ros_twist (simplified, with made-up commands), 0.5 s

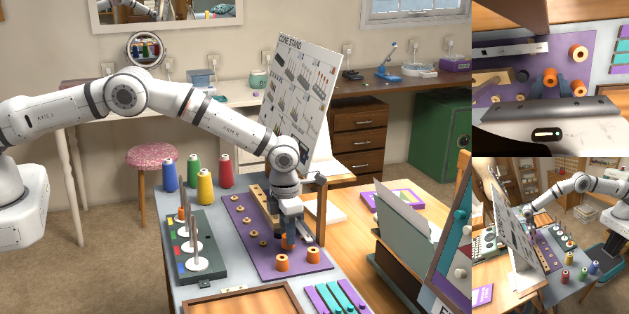R 748 -268 50, 6 0 -100, -5 -100 0, 29. Camera 355 -1150 671, 26 88 -39, 95 -30 -3

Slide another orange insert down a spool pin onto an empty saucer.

twist: {linear: {x: -0.054, y: 0.033, z: 0.095}, angular: {x: -0.01, y: -0.10, z: 0.00}}
gripper: {position: 0.024}
